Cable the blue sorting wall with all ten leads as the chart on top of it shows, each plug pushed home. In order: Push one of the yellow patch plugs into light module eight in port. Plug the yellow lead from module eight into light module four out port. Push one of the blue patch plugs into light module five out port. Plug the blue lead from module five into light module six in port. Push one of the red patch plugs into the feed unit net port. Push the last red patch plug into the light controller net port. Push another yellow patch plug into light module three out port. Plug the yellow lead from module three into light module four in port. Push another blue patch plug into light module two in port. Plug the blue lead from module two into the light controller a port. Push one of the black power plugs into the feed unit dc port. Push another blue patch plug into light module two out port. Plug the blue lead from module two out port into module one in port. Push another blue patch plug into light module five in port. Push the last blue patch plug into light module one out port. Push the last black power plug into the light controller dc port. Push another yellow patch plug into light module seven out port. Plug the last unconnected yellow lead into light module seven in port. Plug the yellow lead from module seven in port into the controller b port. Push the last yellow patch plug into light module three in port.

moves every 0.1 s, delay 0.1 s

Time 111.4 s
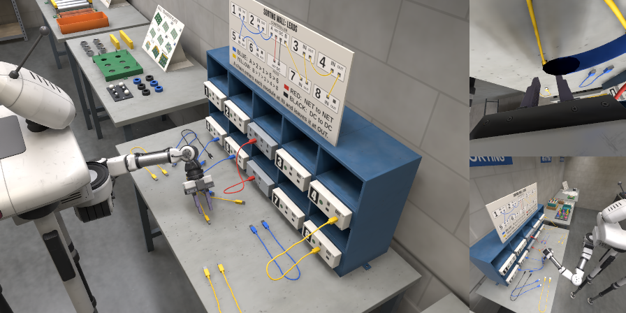C538 R474783523528575440591500542032e369754550

hold
R501508497
R502516494
R501519493
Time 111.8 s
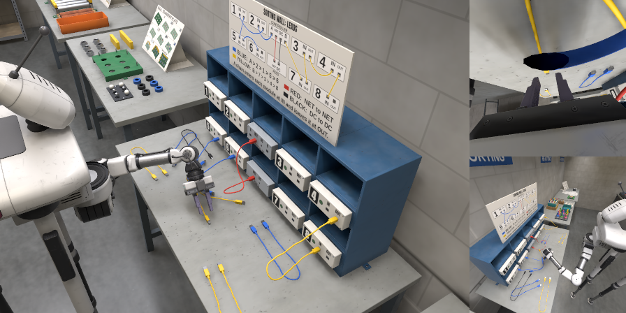C538 R474785522528575440591500542032e369754550

R501516496
R500513498
R500512499
R500507500
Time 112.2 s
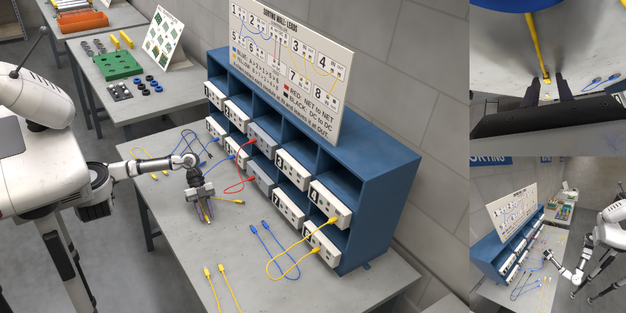C538 R475791521528575440591500542032e369758548

hold
R500504500500500500468
hold
hold
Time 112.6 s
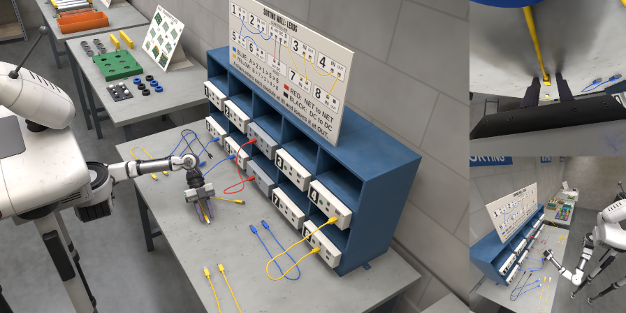C538 R475791521528574439591500542031e369759548

hold
hold
R502504501
hold
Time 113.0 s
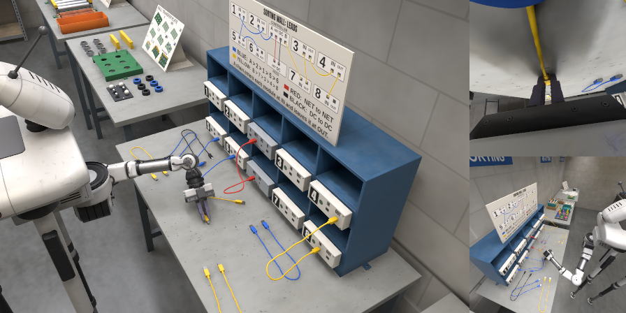C538 R474791521527575439591500541011e368759548

hold
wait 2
R502493500
R502480500500498500500e500491505
R502464498499496499500e498484507
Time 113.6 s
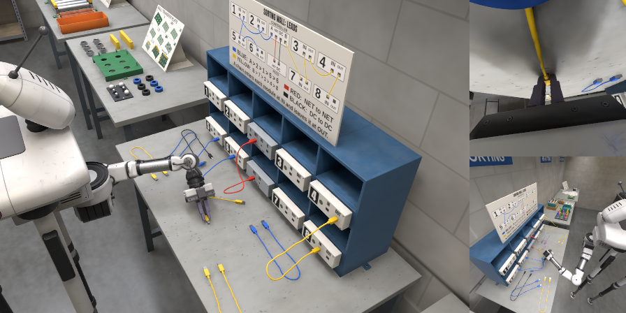C538 R474791521527575439591500542011e369759548

R501454497499493499500e495482507
R503448494498488499500e492484505
R504447492496483498500e490484503
R505446490496481497500
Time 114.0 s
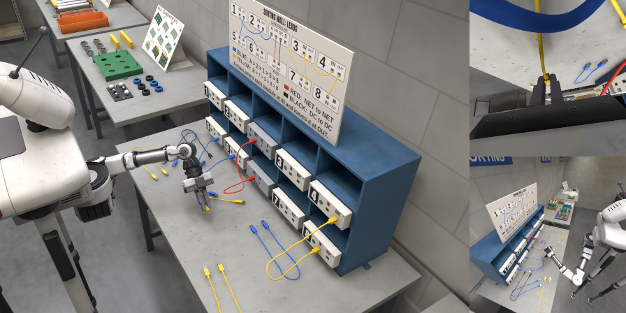C538 R475774520534574442586500551011e367752550

R504445490496481497500
R505445489496481497500e491479504
R505446489496480497500e492474505
R505446489497480497500e493470506
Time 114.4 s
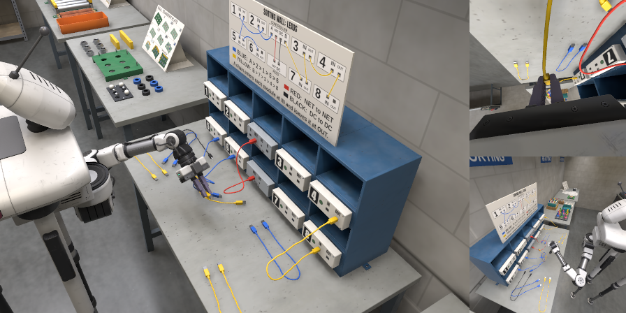C538 R477752516551570450570500572011e363745552

R504446489497480496500e494467506
R505446490497481496500e497461506
R505446490497481496500e499455505
R505445489498481496500
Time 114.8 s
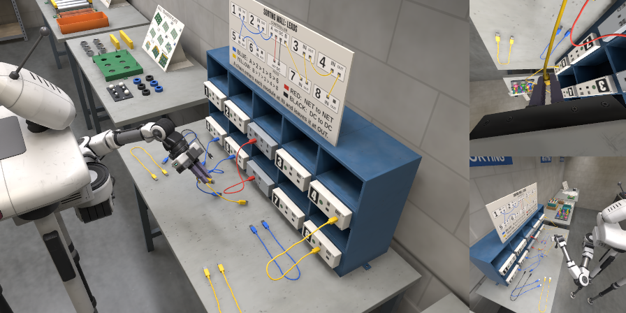C538 R479731511567565464547500588011e361731554

R505446489498480496500
R505446489498480495500e501442497
R506446489498481495500e503439493
R506449490499484495500e504445491
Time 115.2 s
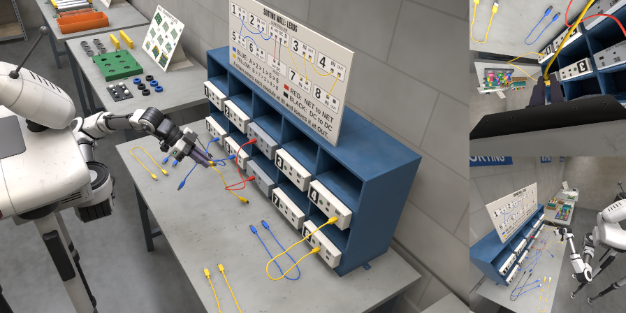C538 R481709507578561483521500598011e361709555

R507451491499486494500e507451489
R509455492499488493500e507459489
R509458492500490493500e507464489
R510460493500492493500e508469489
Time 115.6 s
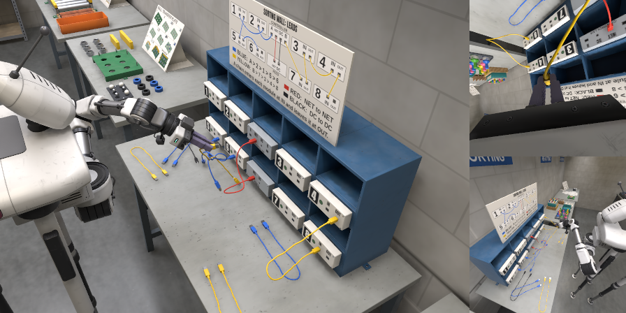C538 R484689504584554500500500600011e364688551

R511460494500493492500e515477495
R511460494500493492500e526487502
R512461494501493492500e534493507
R512461495501493492500e538494506
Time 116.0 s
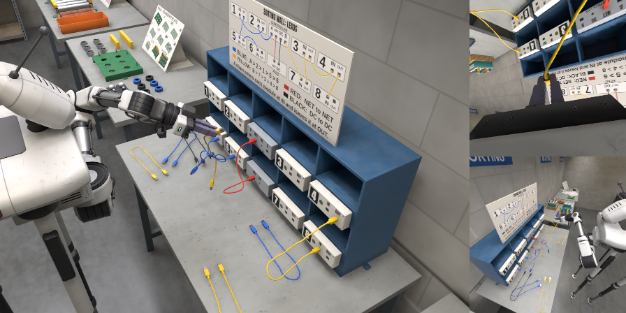C538 R488673501589545509490500599011e370678549

R512460494501493492500e540492504
R511460494502493492500e541491501
R511461494502493492500e541491499
R511461494502493492500e541491496
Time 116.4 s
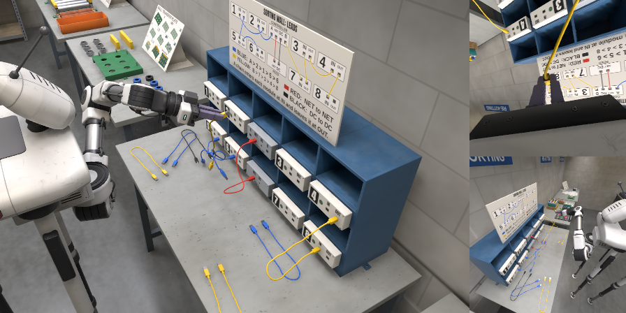C538 R493657499592535518480500598011e386675550

R511460494502493492500e542490493
R512461494502493492500e542490491
R511463494502494493500e540491489
R509470495502495494500e534494490
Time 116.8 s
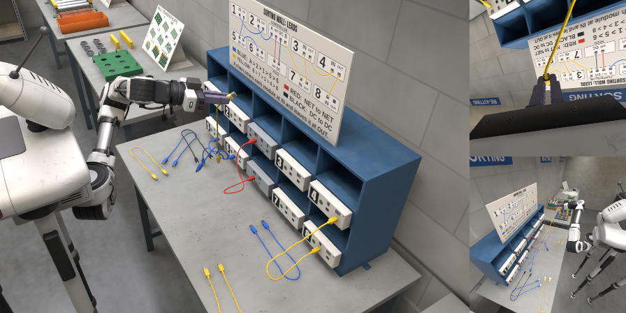C538 R498641496593524528471500596011e403671548

R506478496502496496500e527497492
R503486496501498497500e516498495
Re507499497
R499496497
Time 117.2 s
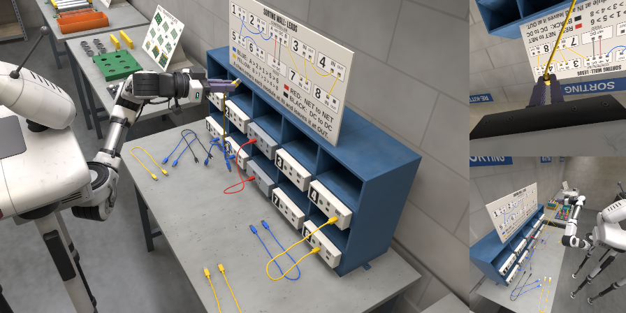C538 R501632496592519534465500594011e414670545

R499497497500500499500
R499497496
hold
hold
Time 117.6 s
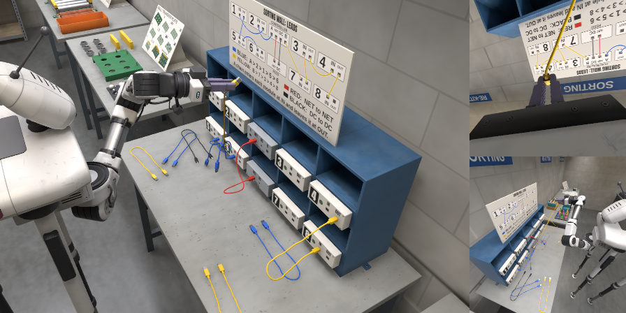C538 R501631496592518535465500594011e414670545

hold
hold
hold
hold
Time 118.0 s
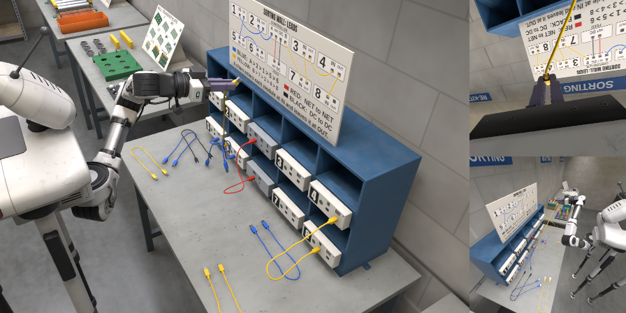C538 R501631495592518535465500594011e414669544

hold
hold
hold
hold
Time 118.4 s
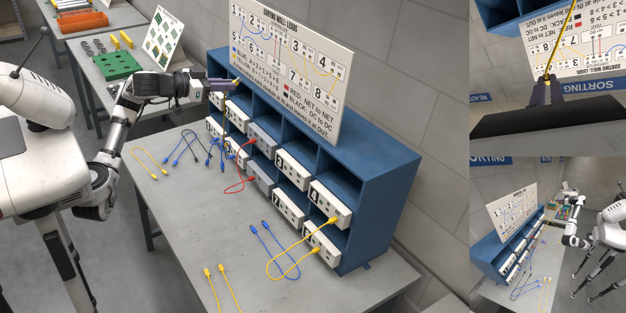C538 R501631495592518535465500594011e414669544

hold
hold
hold
hold
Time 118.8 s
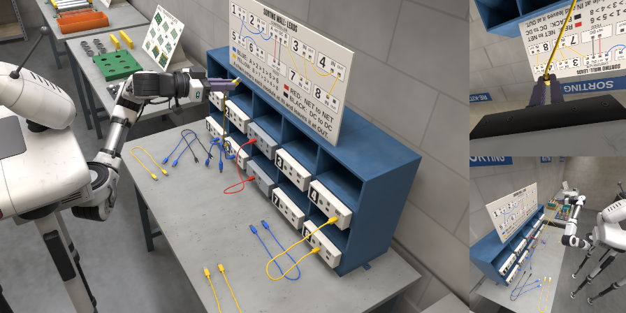C538 R501631495592518535465500594011e414669544

hold
hold
hold
hold
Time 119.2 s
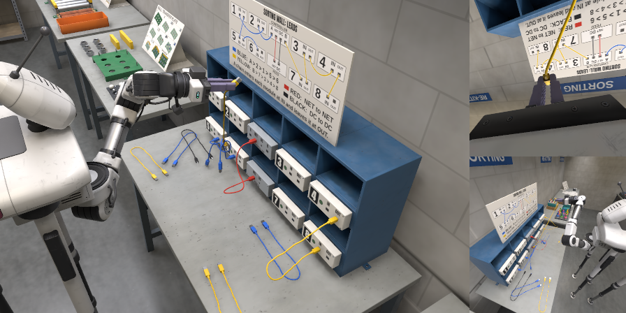C538 R501631495592518535465500594011e414669544

R499498496
R500498494
R501497492
R501497491
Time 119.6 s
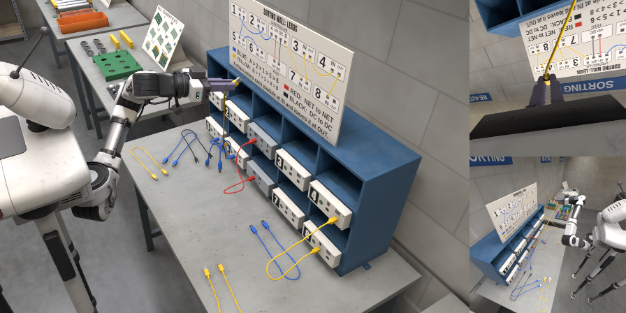C538 R501631495592518535465500594011e415669544

R501497491
R501499494e507500498
R502500495e512502498
R502499495e514503497
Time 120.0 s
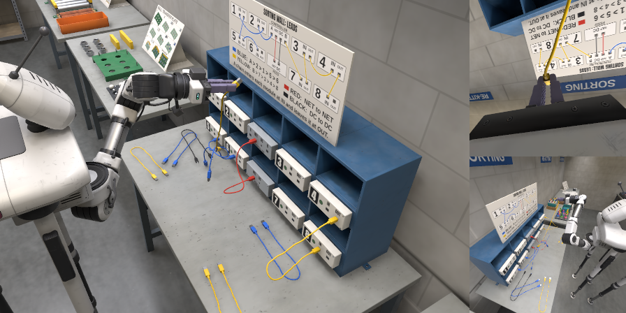C538 R501630492592517534465501594011e416668543

R502499494e511501497
R501498494
R501499494
R502499494
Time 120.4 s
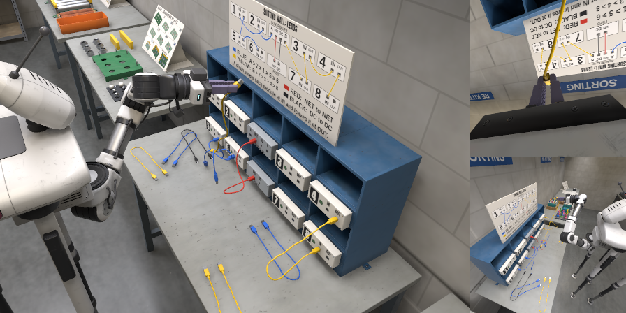C538 R502630490592517534465501594011e421668541

R502499494
R502498494
R501498494
R501499494
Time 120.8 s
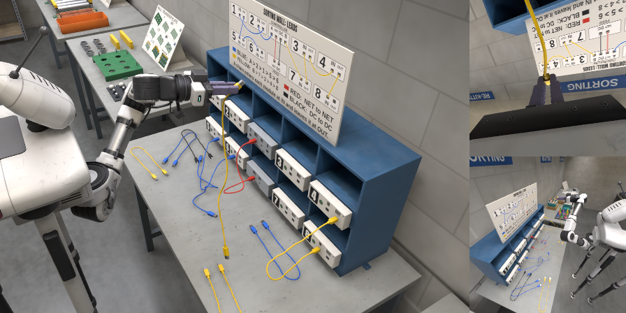C538 R503629487592517534465501594011e422667540

R501499494
R502499495
R502498495
R502498494
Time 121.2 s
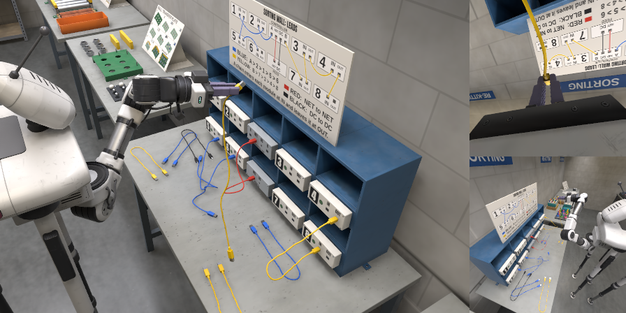C538 R503629485592517534465501594011e423665538

R501498494
R501499494
R501499494
R502499494e507499496
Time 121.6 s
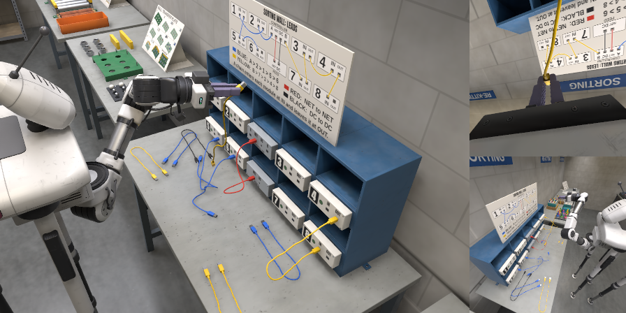C538 R504628483592517534465501594011e424664537

R502499494e511502496
R502499494e513503496
R502498495e511502495
R501498495
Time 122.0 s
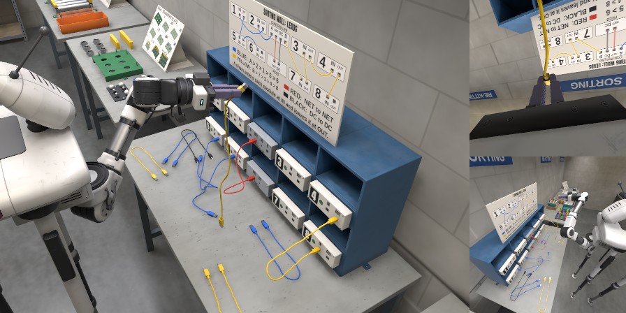C538 R505628480592517534465501594011e428664535

R501498494
R501498494
R502499494
R502499494
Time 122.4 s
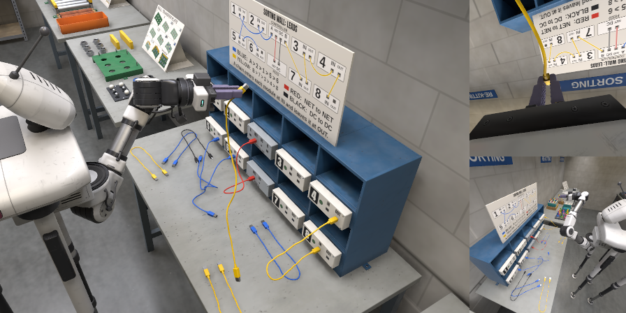C538 R505627478592517534465501594011e430663533

R502499494
R501498494e507499496
R501499494e509501495
R502499495e509501495
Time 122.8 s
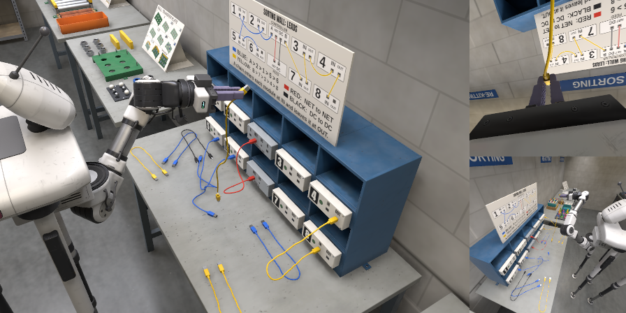C538 R506626476592517534465500594011e431662531

R502499495e506500496
Re504500498
hold
hold
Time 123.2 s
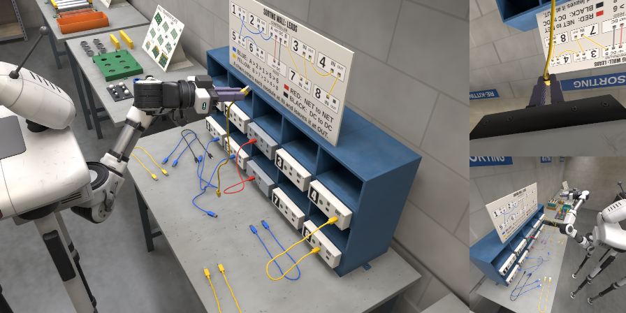C538 R506626474592517534465501594011e434662530

hold
hold
hold
hold
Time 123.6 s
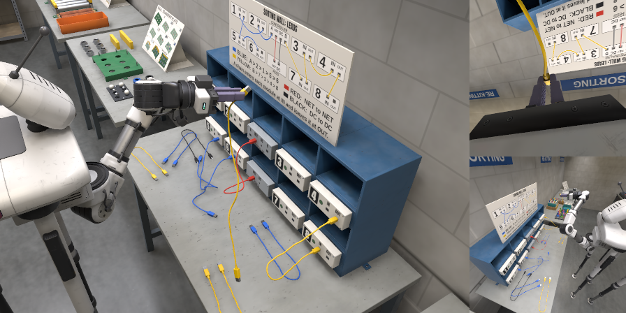C538 R506626474592517534465501594011e434662530

hold
hold
hold
hold
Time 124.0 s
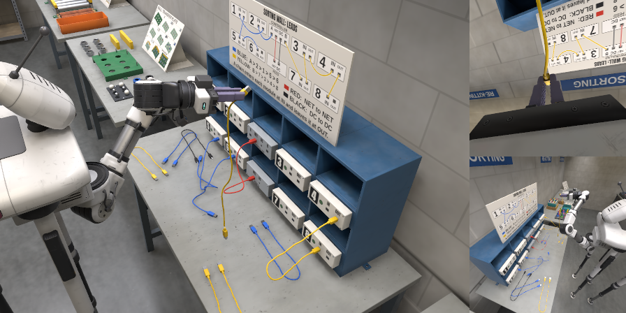C538 R506626474592517534465501594011e434662530

hold
hold
hold
hold
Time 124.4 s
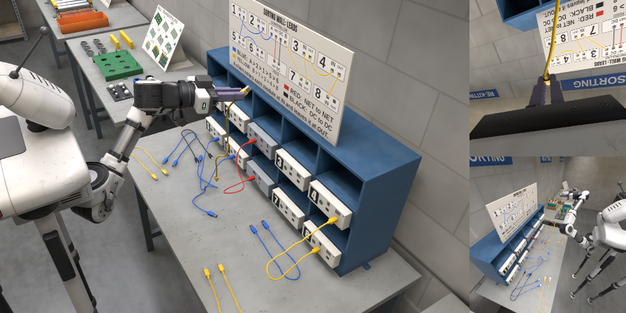C538 R506626474592517534465501594011e434662530

hold
hold
hold
hold
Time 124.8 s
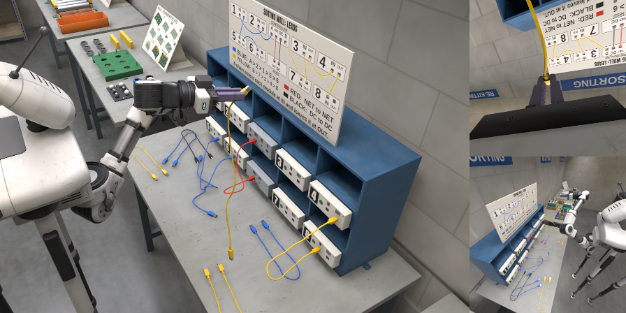C538 R506626474592517534465501594011e434662530

hold
hold
hold
hold
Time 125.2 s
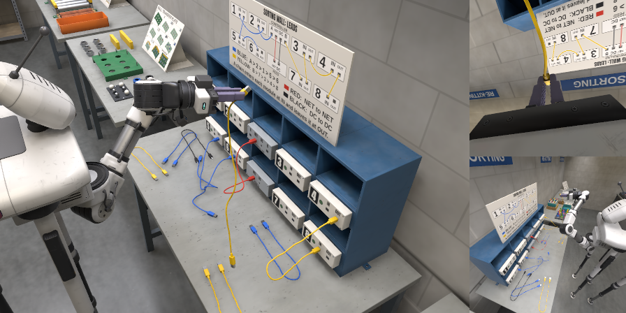C538 R506626474592517534465501594011e434662530

hold
hold
hold
hold
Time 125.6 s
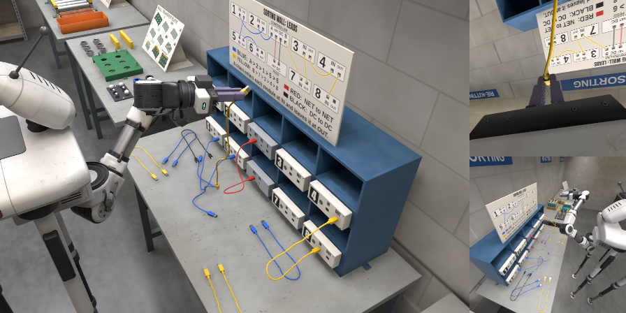C538 R506626474592517534465501594011e434662530

hold
hold
hold
hold
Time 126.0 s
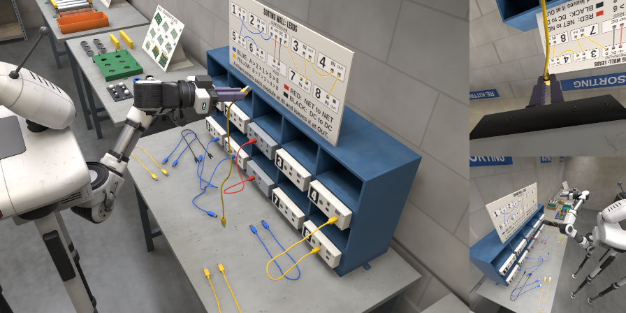C538 R506626474592517534465501594011e434662530

hold
hold
hold
R500509505499500504500
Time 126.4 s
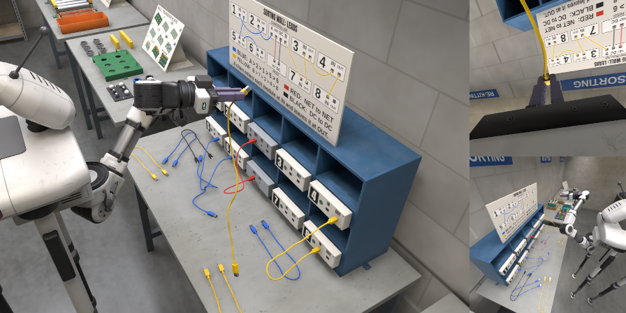C538 R506626474592517534465501594011e434662530

R500520510497499508500
R501534516495498513500
R501542520494497516500e503515511
R501549523492496518500e503518513
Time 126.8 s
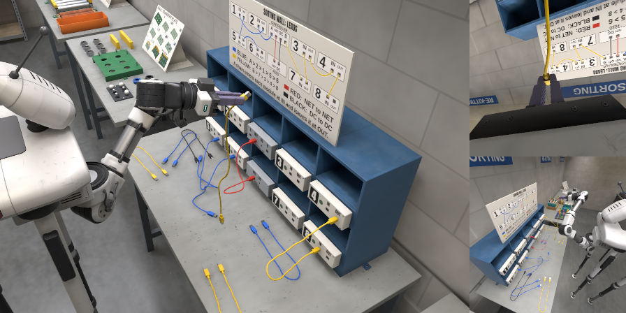C538 R506633477590527534464501593011e435665532

R500552525492495519500e501520514
R500554526491496520500e491515516
R501554526491496521500e481509517
R500553526490496520500e481509517
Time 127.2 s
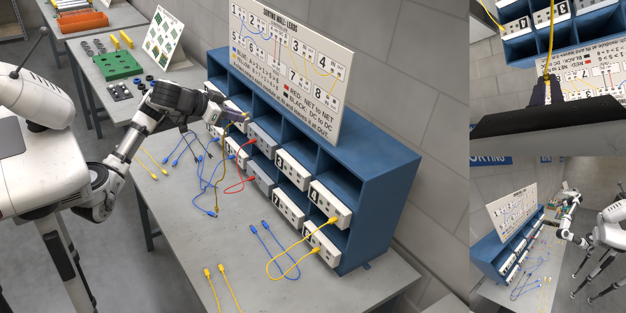C538 R507654487578553535459500591011e435673538

R501554524489497519500e489517516
R504555522485498518500e489519517
R507556519482499516500e492527518
R511553515477499511500e491532519
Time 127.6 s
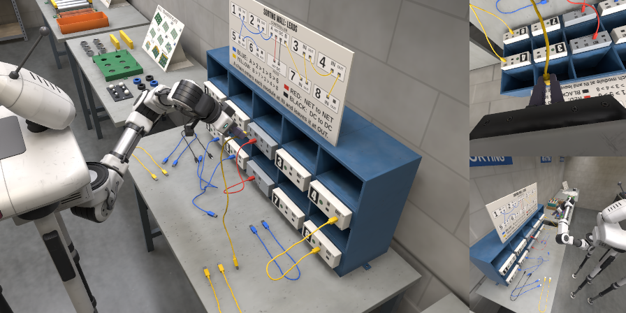C538 R507676497559576527454503589011e429678544

R515550509473499505500e490541521
R517542503471498499500e491547520
R517535498471498494500e493559519
R518530495471497489500e497570514
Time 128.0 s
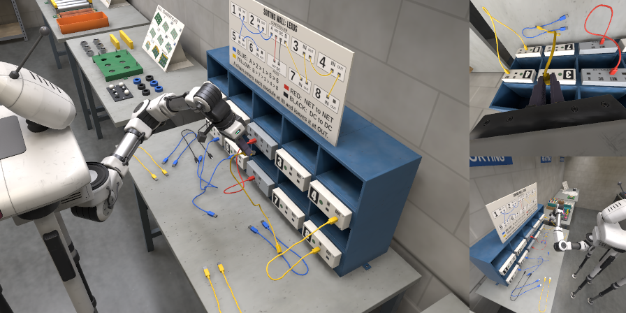C538 R513696501551586499452530582011e425694552

R519528493471496487500
R519527493472495485500
R519526493473493483500
R519527493474492481500
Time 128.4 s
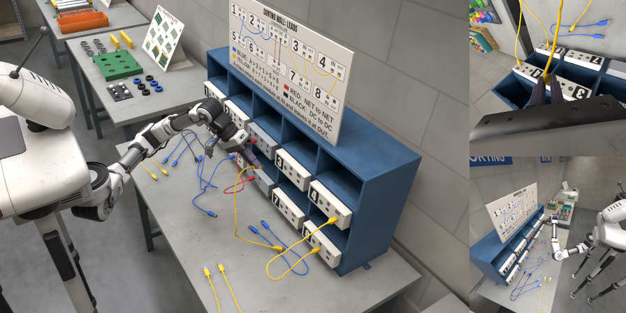C538 R520708498565570470456567560011e423723556

R519527493475491480500
R518527493476490479500
R518526493477489478500e483587459
R521524496480489479500e487577453
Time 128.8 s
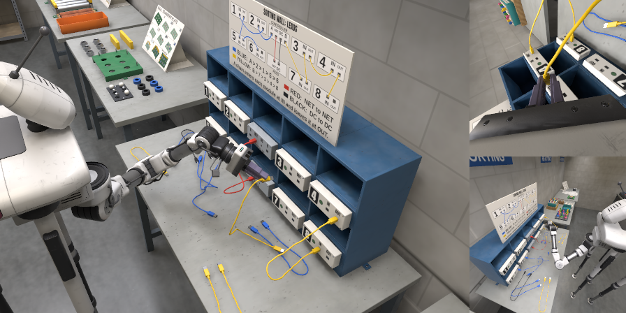C538 R528718496584536460473593527011e417757549

R525521501484490481500
R528515507490493487500
R529510510494496492500
R504502500501500500500
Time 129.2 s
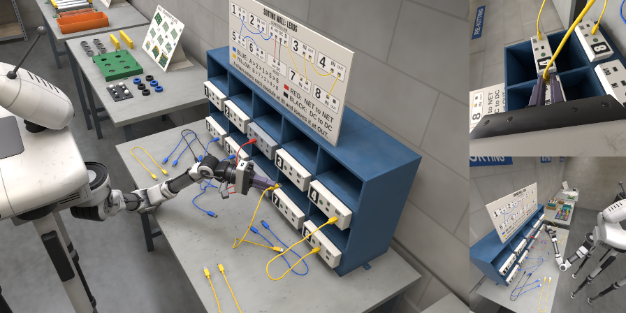C538 R534725496594508466493600504011e412780534

hold
R506501495501502500500
hold
R505500491501503500500
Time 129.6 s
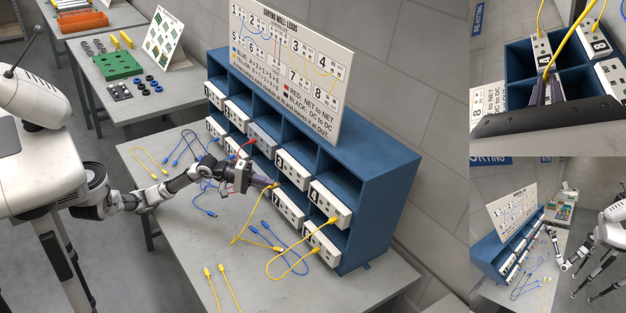C538 R534725498594508468493600504011e411780534

R504504503499500501500
hold
R503503501
R502503503499500500500 B500500500
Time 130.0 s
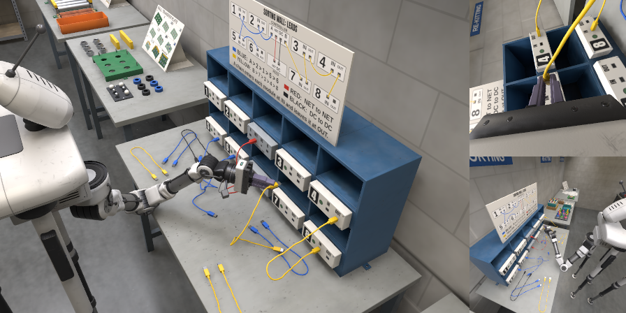C538 R534726498595508468493600504011e411780533

hold
hold
hold
R502503503e497494507
Re495490511
